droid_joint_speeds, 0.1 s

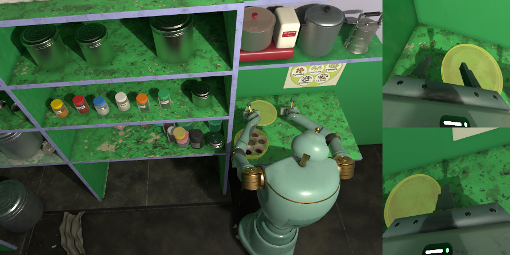R joints 61 23 -61 74 34 -67 -106, 707 -168 87, 79 -2 -61, -4 -100 -2, 0. L joints 54 5 -42 66 20 -68 -121, 712 91 86, 80 -2 -60, -3 -100 0, 70. Torso joints 366. Base. Camera -581 540 1800, 58 -1 -82, -10 -99 -6

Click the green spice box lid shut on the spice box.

[0.06, -0.27, -0.13, -0.73, -0.21, 0.58, -0.18, 1.00, 0.13, 0.03, -0.10, -0.58, -0.04, 0.59, -0.20, 0.73, 0.000, 0.000, 0.000, 0.00]
